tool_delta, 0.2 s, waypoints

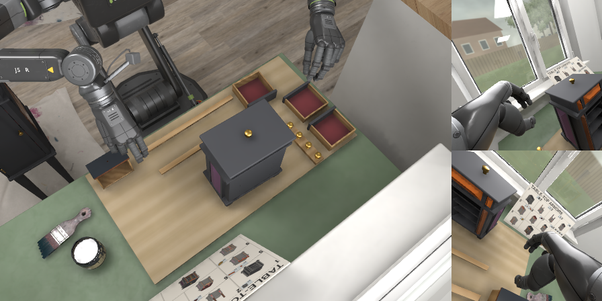R -214 864 427, 1 100 -3, 56 -3 -83, 60, tips 15 10 125, 23 85 125, 6 85 125, -10 40 66, -21 39 59. L 213 800 590, -19 79 -58, -24 53 81, 24, tips 15 -27 124, 24 -66 126, 6 -67 126, -9 -40 66, -21 -39 60. Base. Camera 1887, 1 90 43, 100 -1 0

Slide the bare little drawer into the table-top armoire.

R457471529500497501501t500499500i500499500m500499500r501500500l500500499 L499500500500500500501t500500500m500500500r500500499l500500500 B500500500
